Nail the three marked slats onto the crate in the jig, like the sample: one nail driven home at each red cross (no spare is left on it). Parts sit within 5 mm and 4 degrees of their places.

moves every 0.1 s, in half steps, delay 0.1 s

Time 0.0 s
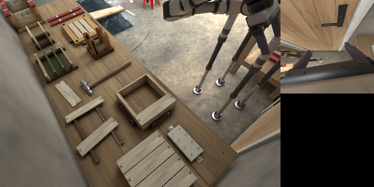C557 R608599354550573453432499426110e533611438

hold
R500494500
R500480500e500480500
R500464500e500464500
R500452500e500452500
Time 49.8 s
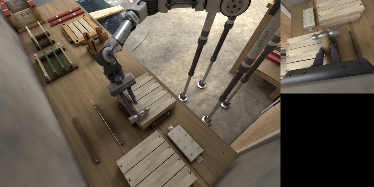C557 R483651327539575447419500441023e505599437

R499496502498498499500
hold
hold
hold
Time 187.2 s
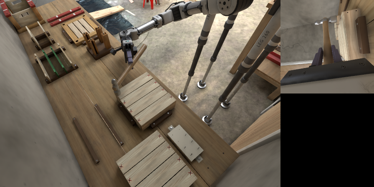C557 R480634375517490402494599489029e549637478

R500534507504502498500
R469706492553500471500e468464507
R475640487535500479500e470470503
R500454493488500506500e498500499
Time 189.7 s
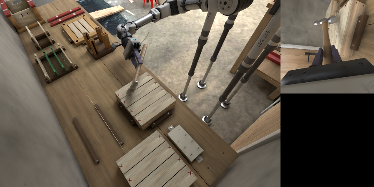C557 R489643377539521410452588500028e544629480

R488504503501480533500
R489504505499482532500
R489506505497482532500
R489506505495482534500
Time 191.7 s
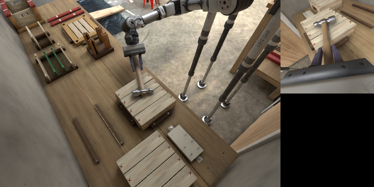C557 R487654379516557419402498480039e549631483

hold
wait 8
R500502500
hold
hold
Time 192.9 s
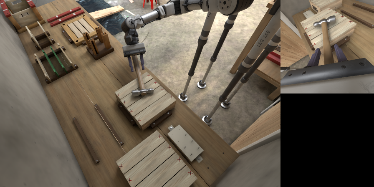C557 R487654379516557420402499479047e549631483

hold
R498504513503500500500
R497508525506502499500
R495510534507504500500
R497508532507504500500
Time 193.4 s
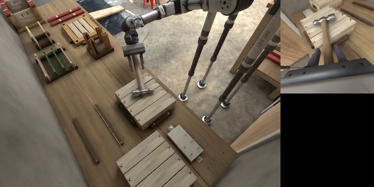C557 R487655382516559421402500480047e549630483

R497508532507504500500
R496510529506504499500
R499506519
R500502507503502500500
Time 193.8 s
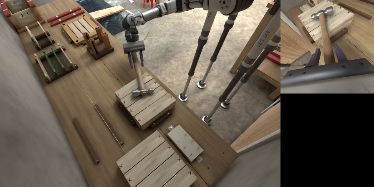C557 R486657388514562423401500483047e552628486

R500500500
hold
hold
R500500500500500500460
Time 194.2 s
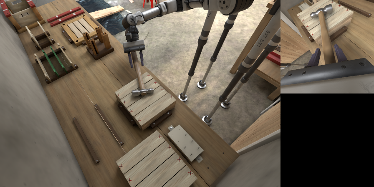C557 R486657389513563424401501484047e553628486

R500500500500500500460
R500500500500500500460
R500500500500500500460
hold
hold
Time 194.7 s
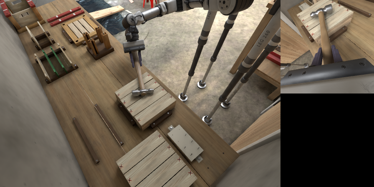C557 R486657389513563424401501484030e552628486

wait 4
R500472500
R500442500
R501412498498500496500
R502400497493500490500
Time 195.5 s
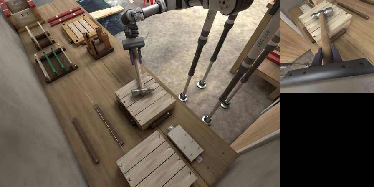C557 R486650389513565425401501484030e551625487

R505422494490504480500
R507456490489508470500
R509480487489510465500
R511486488488508462500
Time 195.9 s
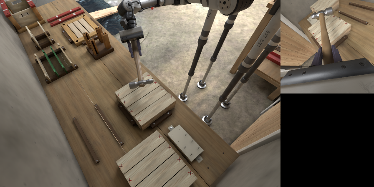C557 R487637388520559422402516487030e547618488

R511488488488508462500
R509488487487508463500
R509488487487510463500
R509488487487508463500
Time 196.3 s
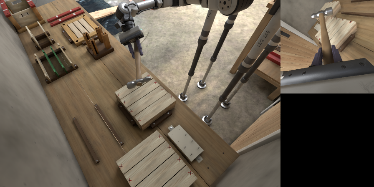C557 R489635385529548417409541491030e546620486

R508486489487508463500
R508486489487508463500
R508486489487508463500
R508488489489508465500
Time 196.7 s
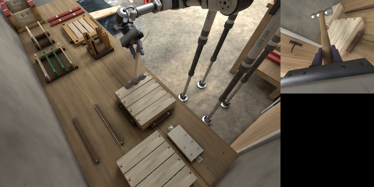C557 R491633383535535413422563494030e545623485

R508488489489508465500
R505486489489508465500
R505486489487508463500
R505486489487508463500
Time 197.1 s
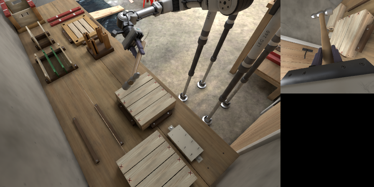C557 R492631380537521409441580494030e546626484

R508486489489508465500
R507486487489508465500
R505486489487508466500
R504486491487508466500
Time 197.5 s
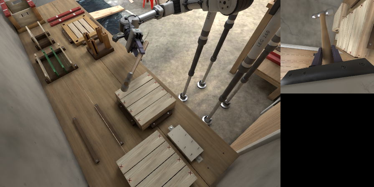C557 R493629378534507406463593493030e549629483

R505486489487506466500
R504486488487506466500
R504488491489506470500
R502490494490506476500
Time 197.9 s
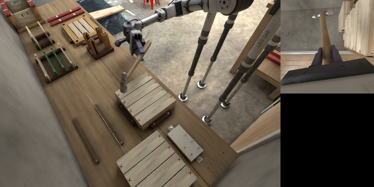C557 R494626376529493405487599489030e552633483

R502494497
hold
hold
hold
hold
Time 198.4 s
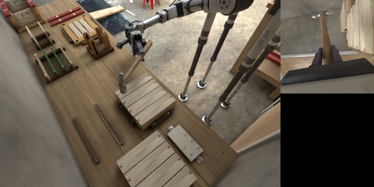C557 R494626375526490404495599488030e554634483

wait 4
R502494501
hold
hold
hold
R510448497477502508500
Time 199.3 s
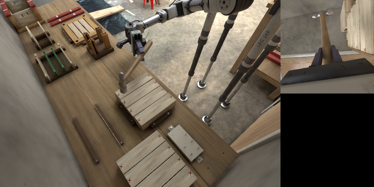C557 R494625375526490404495599488030e554634483

R514430495467504511500
R485560489509502494500
R454704489558500470500e451446509
R467632491540500479500e463454510
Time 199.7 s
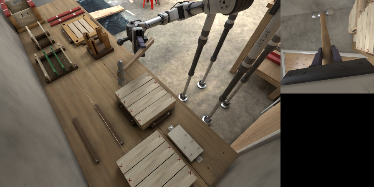C557 R495623374525483405493598481030e555638481

R506446495483502510500e506506499
R534346500458502524500e536532499
R537354514455500524500e535540493
R497532508505500496500e503504500
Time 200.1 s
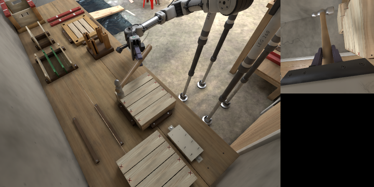C557 R493626372524488404495599487030e553634483

R457692494555500471500e460460504
R467630491538500481500e467470501
R505448494483500510500e506514495
R534346500456502523500e534534497
